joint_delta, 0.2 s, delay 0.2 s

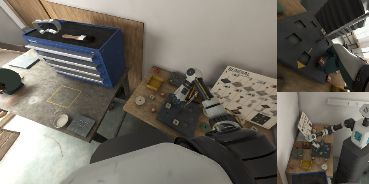R joints 9 44 92 84 -114 -126, 334 -377 51, 17 18 -97, -71 71 1, 15, tips 14 26 124, 15 67 125, 6 45 63, -10 43 56, -22 42 51. Torso joints 437. Base. Camera 61 -23 679, 55 -14 -82, -25 -97 0

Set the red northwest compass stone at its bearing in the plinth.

R502496495494499495499t500499500i500501501m500500500r500500500l501500500 B500500500
